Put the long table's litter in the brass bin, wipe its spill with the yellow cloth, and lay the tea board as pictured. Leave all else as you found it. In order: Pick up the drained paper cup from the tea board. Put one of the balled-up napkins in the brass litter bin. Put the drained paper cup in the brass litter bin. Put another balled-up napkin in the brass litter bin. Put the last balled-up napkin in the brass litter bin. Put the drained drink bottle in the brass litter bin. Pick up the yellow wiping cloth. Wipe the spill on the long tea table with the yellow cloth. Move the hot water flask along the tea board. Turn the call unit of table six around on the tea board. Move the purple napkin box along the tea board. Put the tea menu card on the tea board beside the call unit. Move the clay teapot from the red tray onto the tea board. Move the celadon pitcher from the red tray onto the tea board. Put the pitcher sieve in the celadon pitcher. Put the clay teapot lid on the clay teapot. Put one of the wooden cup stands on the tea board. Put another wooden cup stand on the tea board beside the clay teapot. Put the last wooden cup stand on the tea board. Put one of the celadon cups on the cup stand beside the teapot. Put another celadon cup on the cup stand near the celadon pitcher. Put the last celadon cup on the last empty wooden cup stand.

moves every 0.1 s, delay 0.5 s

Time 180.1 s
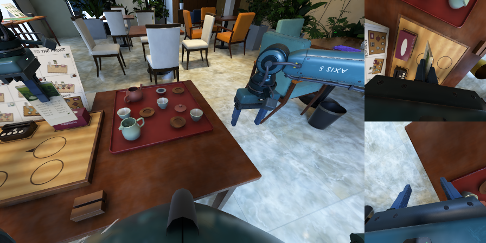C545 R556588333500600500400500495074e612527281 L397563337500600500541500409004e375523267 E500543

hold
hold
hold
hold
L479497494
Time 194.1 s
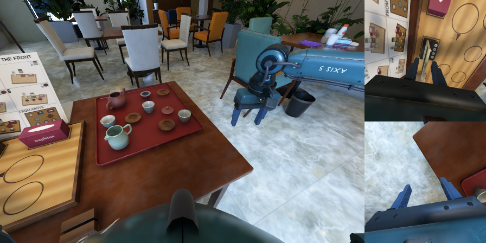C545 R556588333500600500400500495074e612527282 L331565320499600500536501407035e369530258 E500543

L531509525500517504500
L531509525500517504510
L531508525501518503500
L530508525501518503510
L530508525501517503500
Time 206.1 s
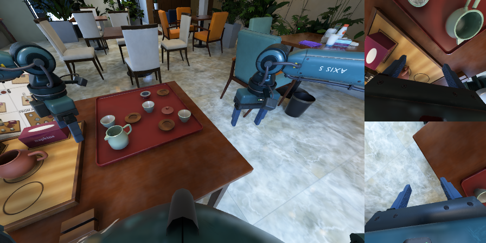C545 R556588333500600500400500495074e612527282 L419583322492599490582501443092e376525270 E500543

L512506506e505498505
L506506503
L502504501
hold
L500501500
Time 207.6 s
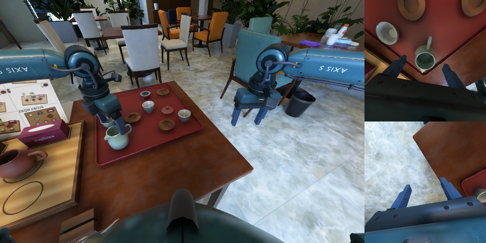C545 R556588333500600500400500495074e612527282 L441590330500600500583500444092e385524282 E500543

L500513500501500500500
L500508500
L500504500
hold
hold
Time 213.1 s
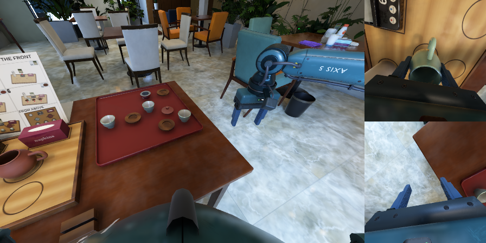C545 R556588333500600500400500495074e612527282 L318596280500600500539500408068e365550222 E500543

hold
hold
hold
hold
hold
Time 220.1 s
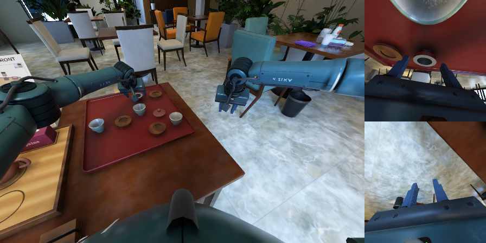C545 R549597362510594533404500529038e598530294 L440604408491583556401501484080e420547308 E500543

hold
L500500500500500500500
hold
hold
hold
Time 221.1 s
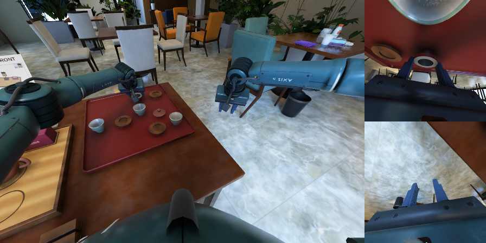C545 R549597362510594533404500529038e598530294 L440604408491583556401500484055e421547308 E500543

L473480459499485499500
L470485455499484499500
L469486454499484500500
L469486453500483500500
L469485454500483500500
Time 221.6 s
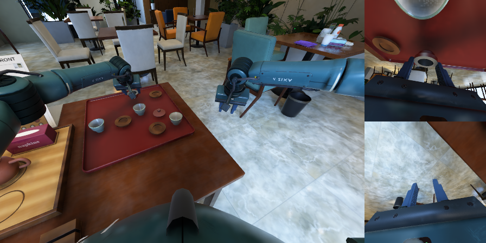C545 R549597362510594533404500529038e598530294 L435594400485582555404500474055e410540304 E500543

L469485454499484500500
L470485453499484500500
L470485453499483500500
L470486453499483500500
L470486453499483500500
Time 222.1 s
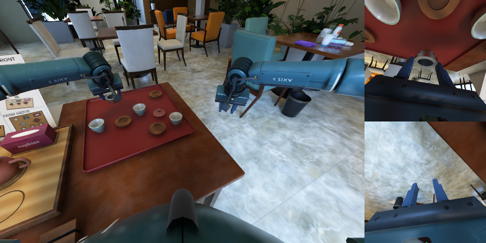C545 R549597362510594533404500529038e598530294 L418586376470582548416501446055e390533290 E500543

L471486456499484500500
L478489465499488500500
L485492477500492501500
L491495486500494501500
L495497491
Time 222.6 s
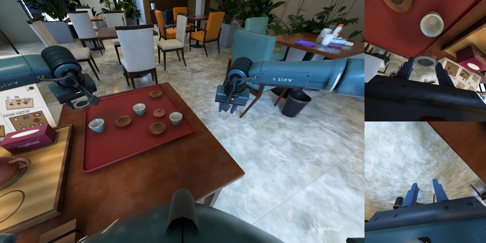C545 R549597362510594533404500529038e598530294 L401578351457583537436501424055e377532274 E500543

L497499495499498500500
hold
hold
L500500500
hold
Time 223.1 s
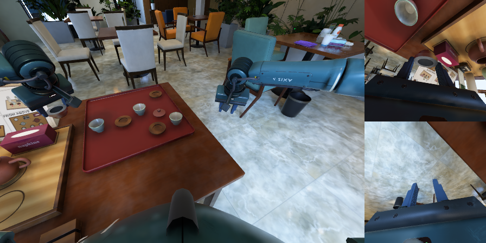C545 R549597362510594533404500529038e598530294 L394574339452583530447500415055e372533265 E500543

hold
B500501505
B501502519
B502504537
B503505550
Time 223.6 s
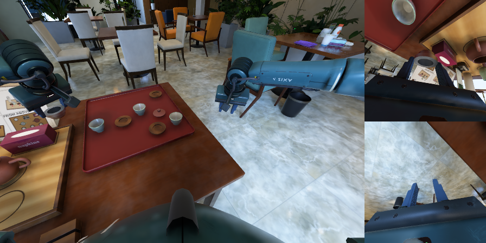C545 R549597362510594533404500529038e598530294 L393574339452583529448500414055e372533265 E500543

B503506555
B503505550
B502504536
B501502518
B501501511
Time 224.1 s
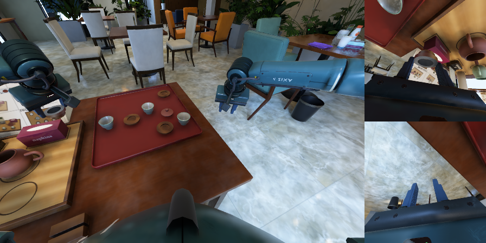C545 R549597362510594533404500529038e598530294 L393574339452583529448500414055e372533265 E500543

B502502522
B504504540
B505505554
B506505558
B505505554
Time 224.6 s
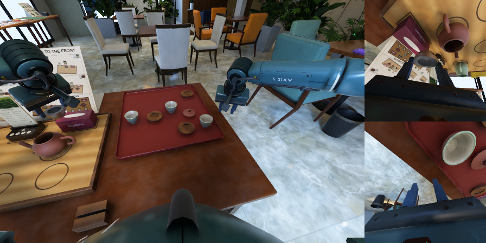C545 R549597362510594533404500529038e598530294 L393574339452583529448500414055e372533265 E500543

B504504543
B502503527
hold
hold
hold
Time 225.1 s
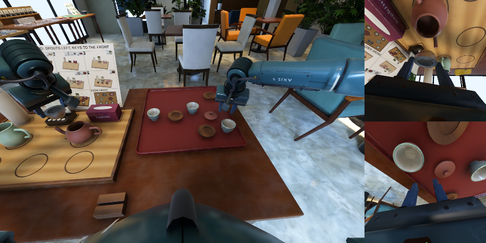C545 R549597362510594533404500529038e598530294 L393574339452583529448500414055e372533265 E500543

hold
hold
R501510503
R501519505
R501518505
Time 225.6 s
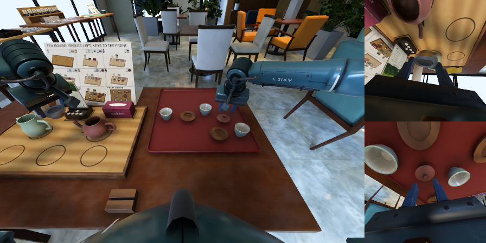C545 R549597362510594533404500529038e598530294 L393574339452583529448500414055e372533265 E500543

R501511504
R501506503
R500503501
R500501500
R500501500500500500471
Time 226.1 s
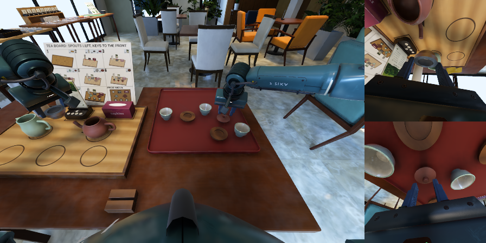C545 R550603364510594533404500529038e597533295 L393574339452583529448500414055e372533265 E500543

hold
hold
hold
hold
hold
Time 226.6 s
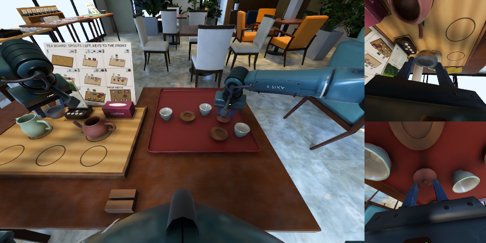C545 R550604365510594533404500529036e597534296 L393574339452583529448500414055e372533265 E500543

hold
hold
R500487500 L480498503
R500474499 L459496505
R499469499 L450496505
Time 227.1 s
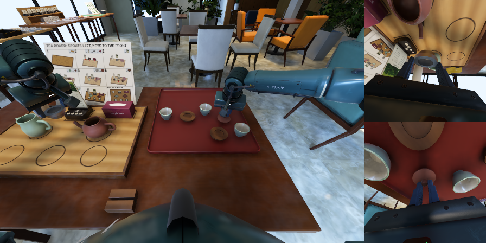C545 R550604365510594533404500529015e597534296 L393574339452583529448500414055e372533265 E500543

R499471500 L451497506501501500500
R500474500 L451498507
R500478500 L453499506
R500485500 L464502504
R500491500 L477505502
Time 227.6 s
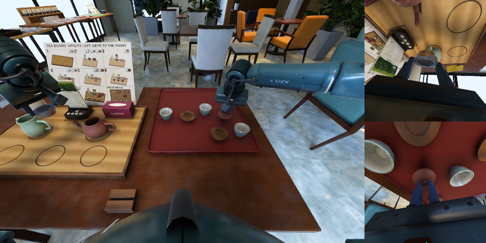C545 R550596365510594533404500529015e598530295 L379573341452583529448500414055e369535260 E500543

R500495500 L487506502
R500497500 L494506501
L498504500
L500502500
hold
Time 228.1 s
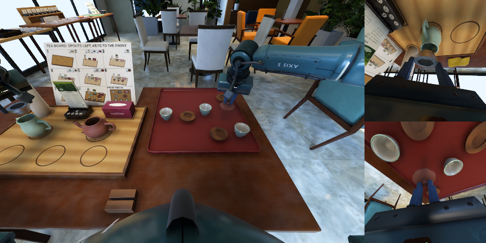C545 R550586365510594533404500529015e598526293 L358574344452583530448500415055e368537255 E500543

L500500500
hold
hold
L499507500500500501500
L499515499
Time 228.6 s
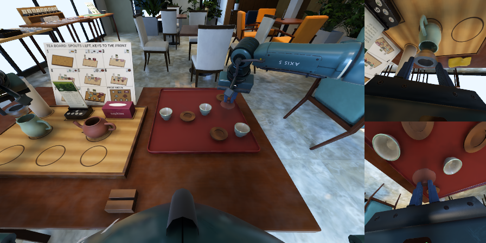C545 R550585365510594533404500529015e598526293 L356576344452583530448500415055e367538255 E500543

L499519499
L500517499
L500513500
L500509500
L500505500
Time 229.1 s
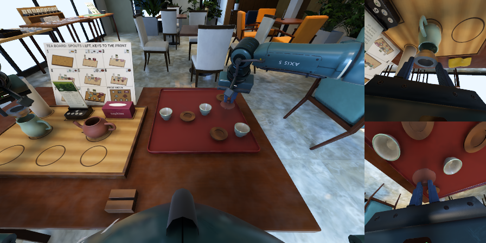C545 R550585365510594533404500529015e598526293 L356579344451582530448500415055e367538255 E500543

L500503500500500500525
hold
hold
hold
hold
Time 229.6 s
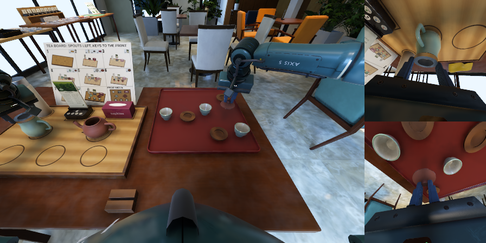C545 R550585365510594533404500529015e598526293 L356585344452582530448500415055e367540254 E500543

hold
hold
hold
L516487497500503500500
L534476496499507499503
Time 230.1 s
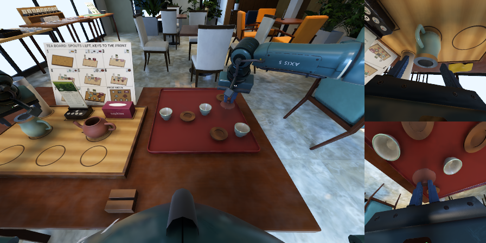C545 R550585365510594533404500529015e598526293 L356585344452582530448500415080e367540254 E500543

L545480501499511499500e502492504
L551492508498515498500
L554498511498516498500
L555499511498516498500
L555498510498516498500
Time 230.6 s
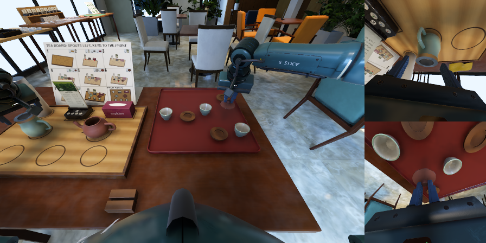C545 R550585365510594533404500529015e598526293 L363580343453583532443500418082e367539254 E500543

L554498510498516498504
L554498511498516498500e511490523
L554498510498516498504
L554498510498516498500
L554500510497516499500
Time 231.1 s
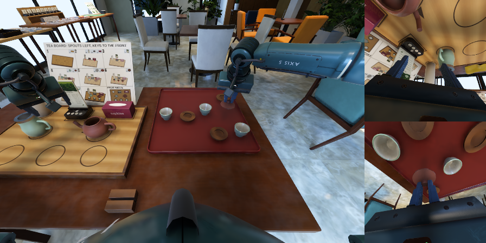C545 R550585365510594533404500529015e598526293 L392578347467585541422499437083e370535262 E500543

L554502510497516499500
L553504509498516499504
L553507509498516499500e522494526
L553509509497516499500
L553510509497516499500
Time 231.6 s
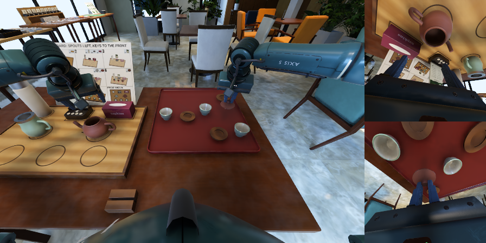C545 R550585365510594533404500529015e598526293 L422577352482588544407499463088e378531276 E500543

L553512509498516499500
L552513509498516500500
L552514508498516500500
L552514508497516500500
L552514508497516500500
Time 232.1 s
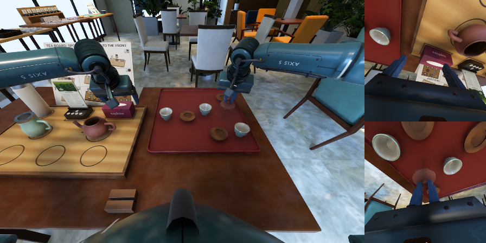C545 R550585365510594533404500529015e598526293 L451581357496590543400499493092e391529290 E500543

L551514508498516500500
L551514508498516500500
L551514508498516501500
L548514507498515501500
L536514506499512500500
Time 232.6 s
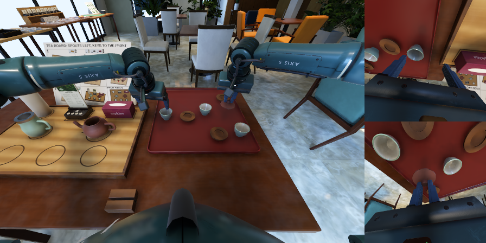C545 R550585365510594533404500529015e598526293 L480588361508592537403500523092e410533303 E500543

L520513506500508500500
L509511504500504500500
L503508503
L501504501
L500502501500500500500
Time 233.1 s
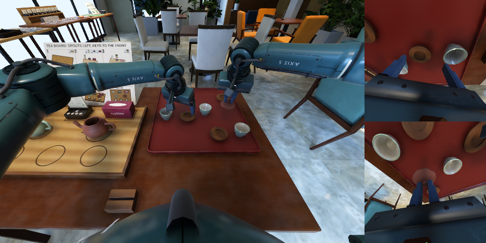C545 R550585365510594533404500529015e598526293 L505596364517594530413500549092e431538310 E500543

hold
hold
hold
L501510504
L503519507
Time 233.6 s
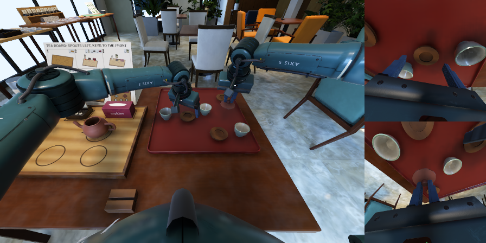C545 R550585365510594533404500529015e598526293 L508600366518594529415500552092e435541310 E500543

L503518506
L502511504
L501506502
L501504501
hold
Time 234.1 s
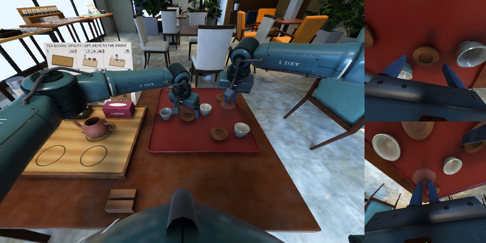C545 R550585365510594533404500529015e598526293 L508604367518594529415500552092e436543310 E500543

hold
L500500500500500500471
hold
hold
hold
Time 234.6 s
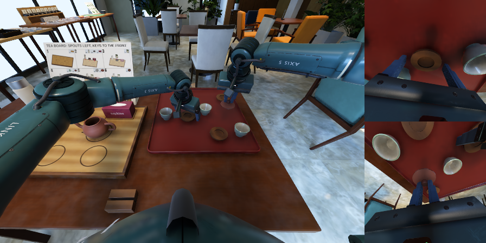C545 R550585365510594533404500529015e598526293 L509608368518594529415500552092e438545311 E500543

hold
hold
hold
L500500500500500500490
hold
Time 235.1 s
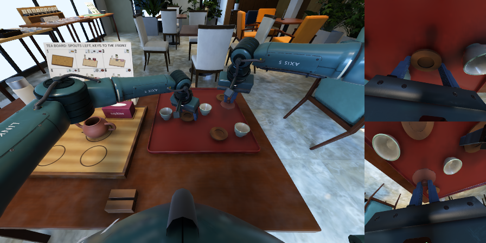C545 R550585365510594533404500529015e598526293 L509608368518594529415500552070e438545311 E500543

hold
hold
hold
L495481496
L490462491500500499500
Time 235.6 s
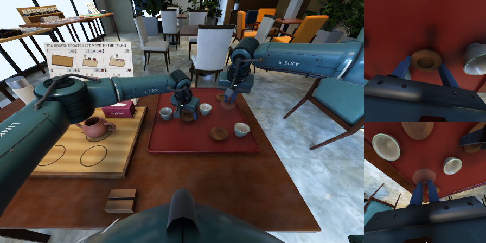C545 R550585365510594533404500529015e598526293 L509608368518594529415500552070e438545311 E500543

L482457484e471473495
R497499501 L475464478
R483497505500498499500 L471470474
R467494508500495499500 L469475471
R459493510500494500500 L466483470
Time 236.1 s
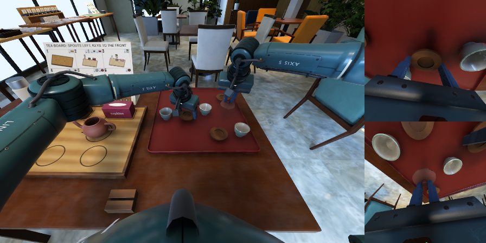C545 R550585365510594533404500529015e598526293 L507600367518594530415500552070e434541310 E500543

R458492511500495501500e466496514 L464490468
R458493511500495500500e464495512 L463500467
R459492510501494500500 L465506469
R459493510501494500500 L473509476
R461493510500495500500 L481509483
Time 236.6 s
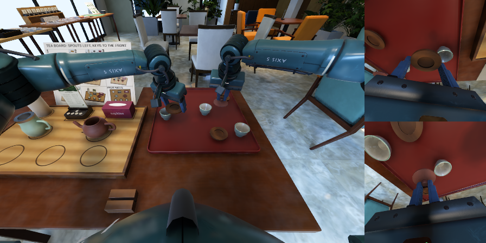C545 R538583368509594533403501524015e589525298 L491584353519594530415500552070e413531304 E500543

R468495508500496500500 L488507490
R477496506500497501500 L493504494
R485497504500498501500 L497502496
R491498503 L499501498
R495499501501499500500
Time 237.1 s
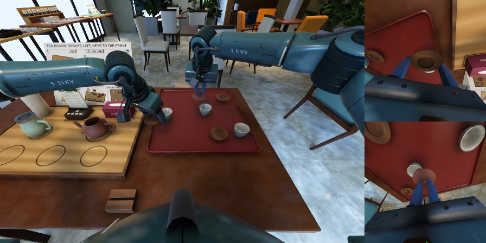C545 R516579374506594534401501514015e568524304 L475587339519594529415501552070e395532294 E500543

hold
L500500500
R500500501
hold
hold
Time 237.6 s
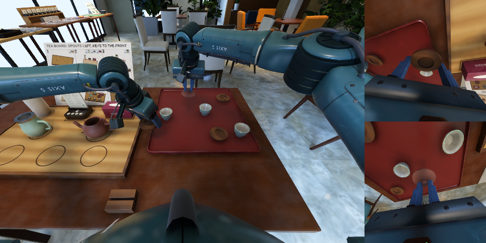C545 R508578376504594534401500510015e561525305 L473588337519594529415501552070e393533293 E500543

hold
B499500507
B498501519
B496502533
B494502545
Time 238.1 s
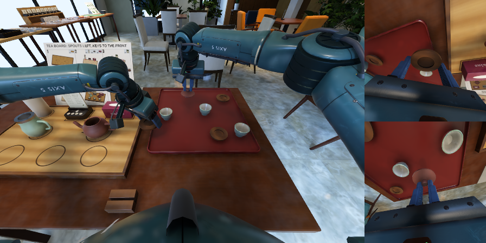C545 R508578376504594534401500510015e560525305 L473588337519594529415501552070e393533293 E500543

B493502556
B492502564
B491503570
B490503573
B490503574
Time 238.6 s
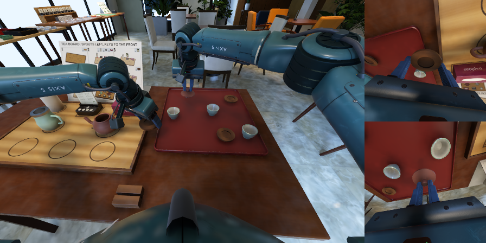C545 R508578376504594534401500510015e560525305 L473588337518594529415501552070e393533293 E500543

B491502573
B492502568
B493502560
B493502550
B495502539
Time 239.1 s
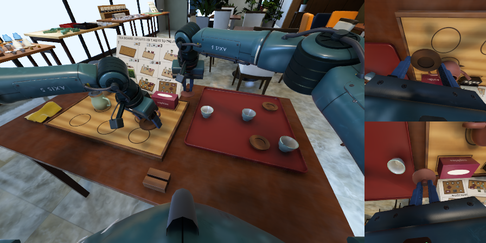C545 R508578376504594534401500510015e560525306 L473588337519594529415501552070e393533293 E500543

B497502527
R500500500 B499501513
hold
hold
hold
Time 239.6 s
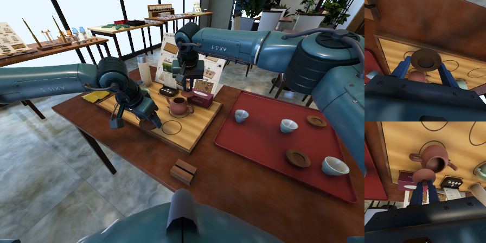C545 R508578376504594534401500510015e560525306 L473588337519594529415501552070e393533293 E500543

hold
R498506501
R497513502499500500500
R498516502
R499515501
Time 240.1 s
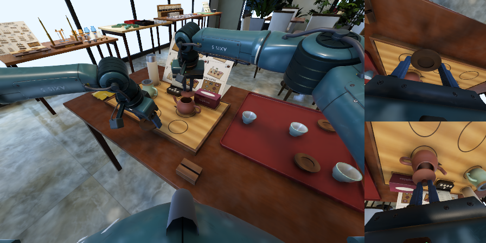C545 R508578376504594534401500510015e560525305 L473588337518594529415501552070e393533293 E500543

R500512500
R500508500
R500505501
R500503500500500500523
R500502500
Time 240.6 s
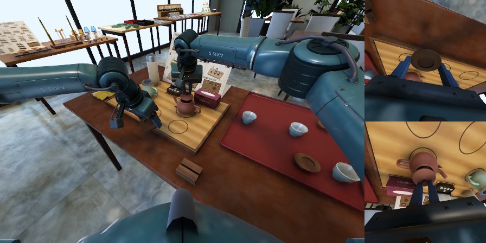C545 R507584377504594533401500510015e559528306 L473588337519594529415501552070e393533293 E500543

hold
hold
hold
hold
hold
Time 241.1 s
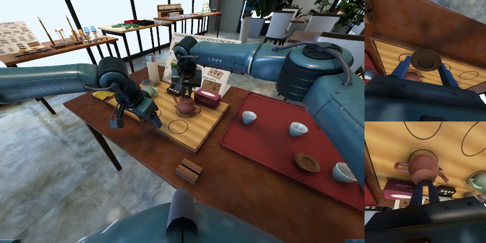C545 R507586377503594534400500510024e559530307 L473588337519594529415501552070e393533293 E500543

hold
R508488490499503500504 L488500517500494500500
R518479479498507500512 L476501534500488501500
R530486474497511501500 L472501540500486500500
R538501472496514501508 L473501540501485500500
